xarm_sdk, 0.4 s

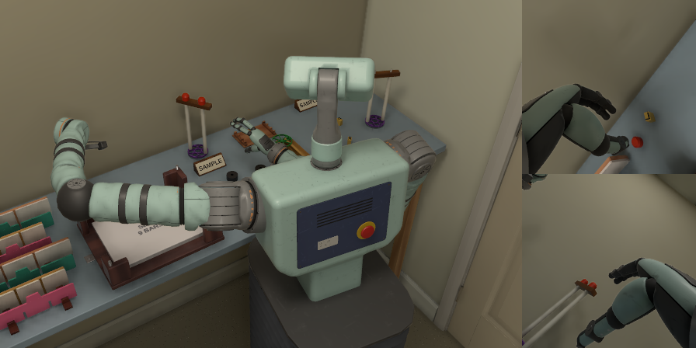R 473 33 168, 85 35 -39, 30 28 91, 81, tips 13 -10 103, 18 89 104, 3 90 105. L 553 512 136, -8 13 -99, -99 -12 6, 36, tips 13 -15 104, 20 -64 105, 5 -64 105. Base. Camera -805 519 1221, 69 -30 -66, -39 -92 0
right.set_servo_cartesian([472.7, 32.8, 168.5, 113.4, 7.7, 115.8])
right.set_gripper_position(850)
right.move_thumb(12.6, -10.4, 103.3)
right.move_index(17.8, 89.0, 104.3)
right.move_middle(3.4, 89.7, 105.3)
left.set_servo_cartesian([552.5, 512.0, 136.2, 176.4, 7.7, -83.7])
left.set_gripper_position(384)
left.move_thumb(12.8, -15.3, 104.2)
left.move_index(20.0, -64.2, 105.2)
left.move_middle(5.4, -64.4, 105.0)
base.move(0.0, 0.0, 0.0)

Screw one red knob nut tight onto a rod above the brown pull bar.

right.set_servo_cartesian([472.7, 32.9, 168.5, 113.3, 7.7, 115.8])
right.move_thumb(12.6, -10.3, 103.3)
right.move_middle(3.4, 89.6, 105.3)
left.set_servo_cartesian([559.3, 560.5, 71.2, 179.8, 0.2, -79.8])
left.set_gripper_position(398)
left.move_thumb(12.8, -14.6, 104.4)
left.move_index(20.0, -64.8, 105.2)
left.move_middle(5.4, -64.8, 105.0)
